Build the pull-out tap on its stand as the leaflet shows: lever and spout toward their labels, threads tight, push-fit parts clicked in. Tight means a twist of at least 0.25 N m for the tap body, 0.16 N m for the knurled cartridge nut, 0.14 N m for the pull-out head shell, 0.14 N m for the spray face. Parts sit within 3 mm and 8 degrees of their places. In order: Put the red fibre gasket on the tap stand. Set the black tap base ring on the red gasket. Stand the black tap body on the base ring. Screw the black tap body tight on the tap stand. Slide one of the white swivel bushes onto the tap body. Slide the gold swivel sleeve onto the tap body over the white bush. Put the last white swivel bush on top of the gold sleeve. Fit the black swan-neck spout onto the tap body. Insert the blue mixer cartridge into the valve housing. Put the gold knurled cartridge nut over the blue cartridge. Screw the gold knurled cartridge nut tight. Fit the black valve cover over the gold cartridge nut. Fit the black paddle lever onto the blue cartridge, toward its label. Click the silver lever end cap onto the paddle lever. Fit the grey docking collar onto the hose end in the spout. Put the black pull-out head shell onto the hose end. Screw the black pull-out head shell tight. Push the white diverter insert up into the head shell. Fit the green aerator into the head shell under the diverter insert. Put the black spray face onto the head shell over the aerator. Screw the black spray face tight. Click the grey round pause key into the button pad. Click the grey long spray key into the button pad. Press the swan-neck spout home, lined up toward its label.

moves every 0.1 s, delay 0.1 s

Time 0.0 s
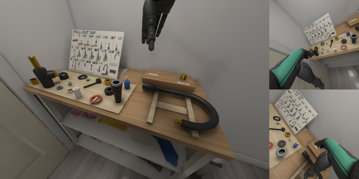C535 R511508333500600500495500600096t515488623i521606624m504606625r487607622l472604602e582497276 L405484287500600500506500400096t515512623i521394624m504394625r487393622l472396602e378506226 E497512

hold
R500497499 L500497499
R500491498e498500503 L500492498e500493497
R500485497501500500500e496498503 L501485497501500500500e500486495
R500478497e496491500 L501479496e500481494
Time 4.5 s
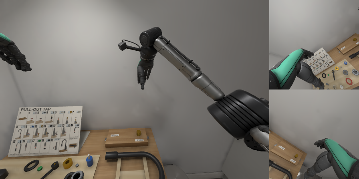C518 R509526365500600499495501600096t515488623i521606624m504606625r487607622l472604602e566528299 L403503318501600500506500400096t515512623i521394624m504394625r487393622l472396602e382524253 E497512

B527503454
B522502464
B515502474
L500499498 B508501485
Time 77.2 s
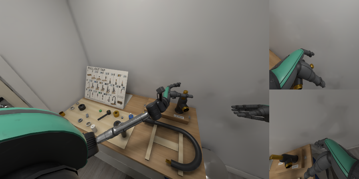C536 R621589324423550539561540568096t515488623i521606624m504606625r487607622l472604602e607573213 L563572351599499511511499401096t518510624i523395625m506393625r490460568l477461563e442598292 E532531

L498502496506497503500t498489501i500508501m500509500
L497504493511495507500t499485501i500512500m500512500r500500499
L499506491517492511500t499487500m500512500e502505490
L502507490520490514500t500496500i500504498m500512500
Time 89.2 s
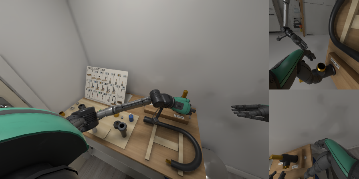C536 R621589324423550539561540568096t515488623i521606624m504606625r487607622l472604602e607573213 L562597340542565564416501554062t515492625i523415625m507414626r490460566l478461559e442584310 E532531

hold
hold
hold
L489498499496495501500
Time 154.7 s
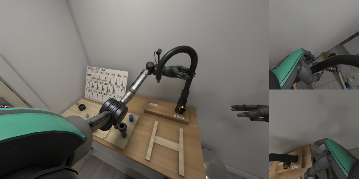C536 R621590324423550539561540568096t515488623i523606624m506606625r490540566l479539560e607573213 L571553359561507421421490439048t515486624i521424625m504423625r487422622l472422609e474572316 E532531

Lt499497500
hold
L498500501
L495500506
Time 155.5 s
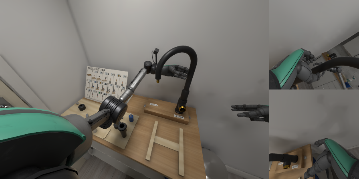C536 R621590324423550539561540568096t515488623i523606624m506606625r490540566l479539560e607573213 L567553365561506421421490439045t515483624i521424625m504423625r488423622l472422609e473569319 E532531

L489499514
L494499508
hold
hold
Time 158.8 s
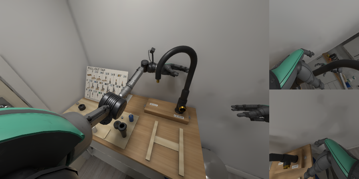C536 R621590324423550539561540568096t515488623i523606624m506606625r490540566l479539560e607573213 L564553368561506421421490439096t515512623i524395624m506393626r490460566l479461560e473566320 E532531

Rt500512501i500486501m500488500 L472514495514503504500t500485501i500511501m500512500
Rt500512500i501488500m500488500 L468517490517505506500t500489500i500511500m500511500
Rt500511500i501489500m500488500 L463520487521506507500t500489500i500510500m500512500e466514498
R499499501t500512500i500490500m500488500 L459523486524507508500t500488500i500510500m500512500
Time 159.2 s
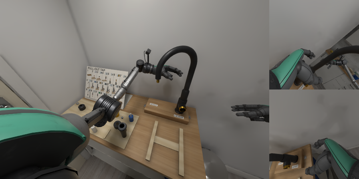C536 R621590324423550539561540568077t515500624i523590626m506594625r490540566l479539560e607573213 L553560366557525421419496441075t515496624i524407626m506406626r490460566l479461560e465571320 E532531

R493495506503497500500t500507500i500496500m500489500 L454526485526508508500t500494500i500510500m500512500
R485491513505493500500t500505500i500496500m501495500 L451527483527509509500t500496500i500509500m500505500
R479487520507489501500t500504500m501497500 L450528483527509510500t500497500i500504500m500505500
R474484524509487500500t500506500i500497500m500497500 L449529483527509510500i500503500
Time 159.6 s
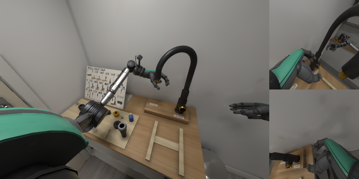C536 R618588327421549538558538572056t515511624i524581626m506581625r490540566l479539560e606573216 L534572361544559432414507450052t515486625i524420626m506419626r490460566l479461560e448577317 E532531

R470481528511486500500t501520497i499490498m499489497r500501498l500500498 L450530483527510510500t500490499i500506499m500507499r500500499l500500499
R466479531513486500500t500502500i500499500m500498500r500501500l500499500 L450530482527511511500t500499500i500501500m500501500l500501500
R463478532514485499500t500495500i500503500m500503500r500500501l500500501 L451529483526511511500i500499500l500501500
R461478532515485499500m500506501 L453528483525510511500l500500501
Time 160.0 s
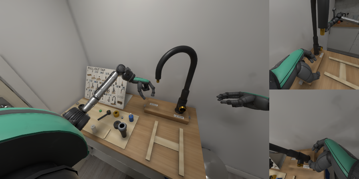C536 R604579340414543527539524589039t516521624i524576625m506575625r490541565l479539559e600571232 L510587353523589460406510467042t515481624i524424626m506424625r490460566l479461560e422579307 E532531

R464478531513486498500 L457525484523510511500t500502500l500499500
R469480528511486498500 L462523485521509510500
R474482524509487498500 L470522489517508508500
R478486520507489498500 L478522492512506506500r500500501
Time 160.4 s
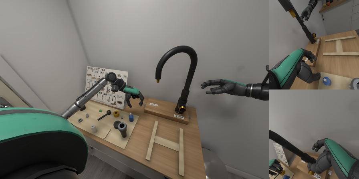C536 R590570352410541515519506598050t515515624i524579625m506579625r490540566l479539560e593563247 L493598348506599490402504482046t515484624i524423626m506423626r490460566l478461560e406576296 E532531

R482493514504492498500 L486520495507504504500
R485499508 L493518497
R491501504500499499500 L498511499501500501500
hold
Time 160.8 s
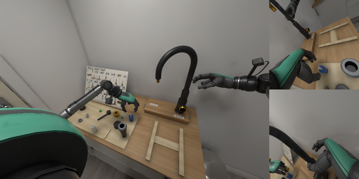C536 R583568356410542508509501600050t515515624i524579625m506579625r490540566l479539560e590558253 L488606347501600499401501487046t515484624i524423626m506423626r490460566l478461560e404576291 E532531

hold
R500500499
hold
hold
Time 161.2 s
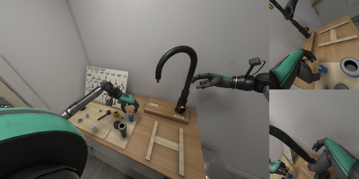C536 R582568357410543508509501600050t515515624i524579625m506579625r490540566l479539560e589558253 L487607347501600499401501487046t515484624i524423626m506423626r490460566l478461560e403577291 E532531

R496501500501499500500
R492503500
R488504501501498499500
R487504501500498498500
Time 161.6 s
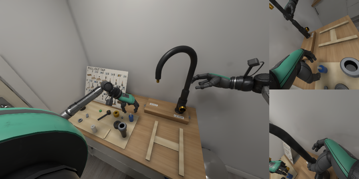C536 R580569357410543508508500600050t515515624i524579625m506579625r490540566l479539560e589560253 L487607347501600499401501487046t515484624i524423626m506423626r490460566l478461560e403577291 E532531

R487504501500498497500
R488504500
R489504500501499498500
R491503500501499499500
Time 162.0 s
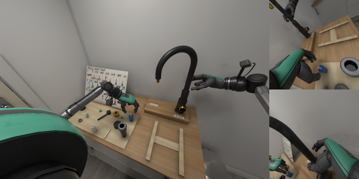C536 R575571357411546506506499600050t515515624i524579625m506579625r490540566l479539560e588562253 L487607347501600499401501486046t515484624i524423626m506423626r490460566l478461560e403577291 E532531

hold
hold
hold
Rt500504500i500497500m500498500
Rt500506500i500495500m500496500
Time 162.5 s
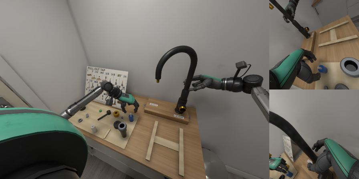C536 R573572357412546505505499600048t515515624i524578625m506579625r490540566l479539560e587563252 L487607347501600499401501486046t515484624i524423626m506423626r490460566l478461560e403577291 E532531

Rm500496500
Rt500504500i500495500m500496500
Ri500496500m500496500
Rt499503500i500496500m500496500
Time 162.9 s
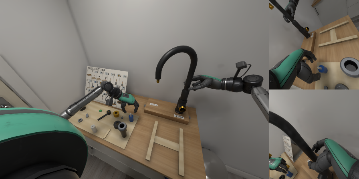C536 R573572357412546505505499600038t516521624i524573625m506574625r490540566l479539560e587563252 L487607347501600499401501486046t515484624i524423626m506423626r490460566l478461560e403577291 E532531

Rt499503500i500496500m500496500
Rt500503500i500496500m500496500
Rt500503500i500496500m500496500
Rt500503500i500496500m500496500
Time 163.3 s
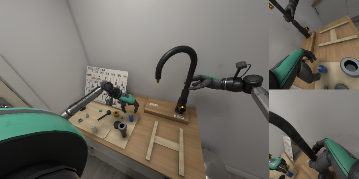C536 R573572357412546505505499600028t515524624i524567625m506568625r490540566l479539560e587563252 L487607347501600499401501486046t515484624i524423626m506423626r490460566l478461560e403577291 E532531

Rt500503500i500501500m500496500
Rt500503500i500501500m500496500
Rt500504500m500501500
Rt500505499i500497499m500498499l500500499
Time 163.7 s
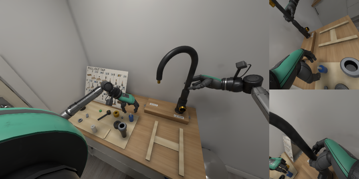C536 R573572357411546505505499600025t515527624i524567625m506566625r490540566l479539560e587563252 L487607347501600499401501486046t515484624i524423626m506423626r490460566l478461560e403577291 E532531

Rt502518494i499490497m500491496r500500497l500500498
Rt503529488i498484495m500483493l501500497
Rt504532486i498483494m499482492r500500497
R500499500i498483494r500500497l501501497
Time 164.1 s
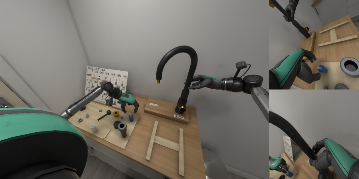C536 R573572357412546505505499600020t515530623i524565625m507565624r490540564l479539558e587563252 L487607347501600499401501486046t515484624i524423626m506423626r490460566l478461560e403577291 E532531

Rr500500497
Rr500500497l500500498
Rr500500497l500500498
hold
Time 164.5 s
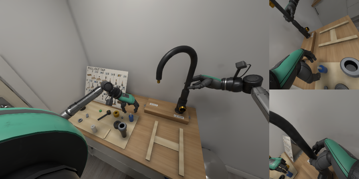C536 R573572357412546505505499600020t515530624i524565625m505565624r491540560l479540555e587563252 L487607347501600499401501486046t515484624i524423626m506423626r490460566l478461560e403577291 E532531

Rr500501498l500501498
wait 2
R501500499500504501500r499501499l500501498e506507492
R501500499500509501500
R501500498499514502500
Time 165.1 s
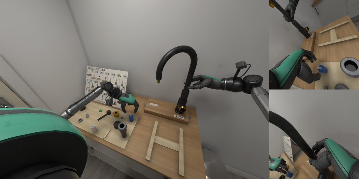C536 R573572357411546509509499600020t516530624i524565625m505565624r490541557l478542551e589566249 L487607347501600499401501486046t515484624i524423626m506423626r490460566l478461560e403577291 E532531

R502500497499517502500t503532486m500483493r500501499
R502500497500518503500
R501500497501517503500
R500500497501517502500
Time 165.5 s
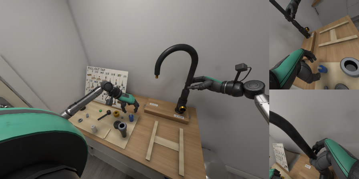C536 R574572357414544526529500596020t515530624i524565625m506565625r490542556l478542551e591574241 L487606347501600499401501486046t515484624i524423626m506423626r490460566l478461560e403577291 E532531

R500500497500517501500
R499500497500515501500
R499499498500512501500
R499499499500507500500
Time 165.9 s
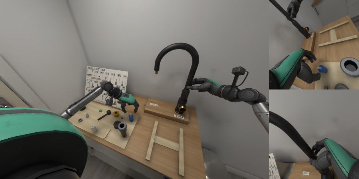C536 R574572357423542548553500585020t515530624i524565625m506564625r490542556l478542551e592581233 L487606347501600499401501486046t515484624i524423626m506423626r490460566l478461560e403577291 E532531

hold
hold
R501500499
hold
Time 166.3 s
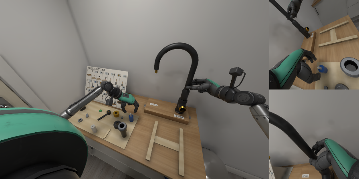C536 R573572357425543551556500583020t515530624i524565625m506564625r490542556l478542551e592581232 L487607347501600499401501486046t515484624i524423626m506423626r490460566l478461560e403577291 E532531

R501500499501500501500
R501500499501501502500
R501500499501502501500
R501500499501502501500
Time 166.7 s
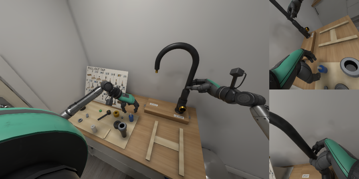C536 R574572357425541552557500582020t515530624i524565625m506565625r490542556l478542551e592582232 L487607347501600499401501486046t515484624i524423626m506423626r490460566l478461560e403577291 E532531

hold
hold
hold
Rt503533485i497482494m500482492r500501500
hold
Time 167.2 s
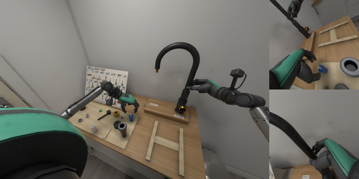C536 R574572357426540553558500581020t515530624i524565625m506564625r490542556l478542551e591582231 L487607347501600499401501486046t515484624i524423626m506423626r490460566l478461560e403577291 E532531

R500502500
R500505500
R500507499t503534484i497481493
R501510499
